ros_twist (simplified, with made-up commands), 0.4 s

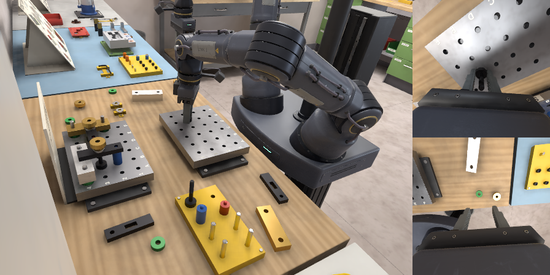R 285 -383 172, 0 0 -100, 0 -100 0, 50. L 381 -111 59, 0 0 -100, 58 81 0, 26. Base. Camera 733 600 540, -42 -70 -57, -88 46 8

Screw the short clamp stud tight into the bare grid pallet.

right_twist: {linear: {x: 0.000, y: 0.000, z: 0.000}, angular: {x: 0.00, y: 0.00, z: 0.00}}
right_gripper: {position: 0.050}
left_twist: {linear: {x: 0.001, y: 0.000, z: 0.000}, angular: {x: 0.00, y: 0.01, z: -0.81}}
left_gripper: {position: 0.035}
cmd_vel: {linear: {x: 0.000, y: 0.000}, angular: {z: 0.000}}
